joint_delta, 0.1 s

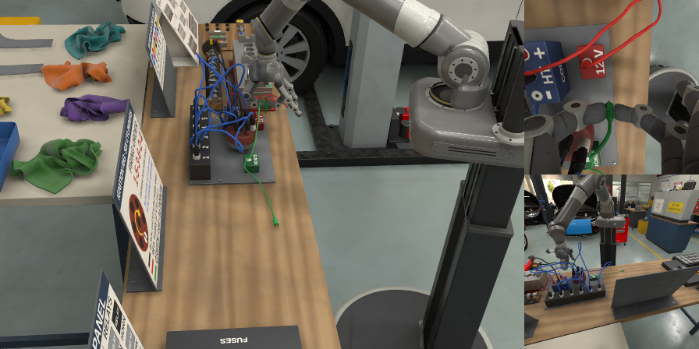R joints 5 58 -32 90 23 50 107, 587 -282 110, -3 -3 -100, -99 -13 4, 6, tips 0 -18 157, 30 94 176, 0 11 160, -30 105 172. Torso joints 975. Base. Camera 338 1501 1171, 11 -79 -60, -99 -17 3

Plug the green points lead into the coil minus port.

R499506500486499505505494t500515491i500501500m500475483r500503498
